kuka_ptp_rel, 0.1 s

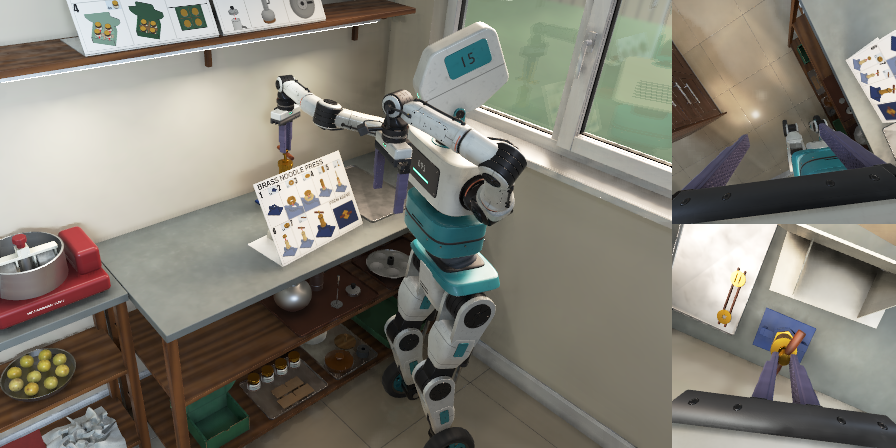R joints 103 15 91 67 -103 -91 150, 401 -633 241, 0 -1 -100, 78 62 0, 21. L joints 151 38 -110 104 140 -100 61, 332 168 452, 0 0 -100, 0 -100 0, 128. Torso joints 400. Base. Camera 956 1436 1222, -30 -80 -52, -94 33 5

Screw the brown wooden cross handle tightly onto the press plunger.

R: GRIP(0.0)
